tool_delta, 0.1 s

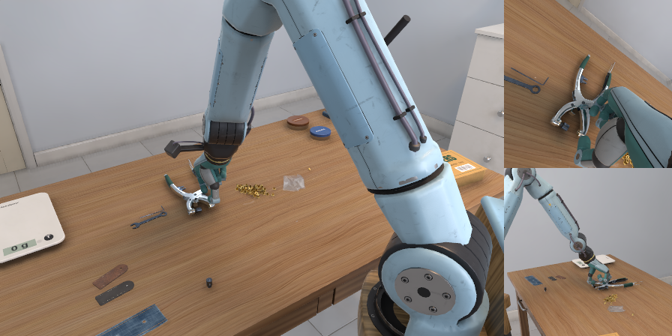R -104 556 820, 5 99 -12, -40 13 91, 22, tips 16 21 106, 17 72 108, 6 44 74, -10 40 66, -22 39 59. Camera 581, 0 50 87, 100 0 0

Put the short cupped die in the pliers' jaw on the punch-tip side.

R494502497513500500500t500500500i500500500m500500500r500500499l501499499
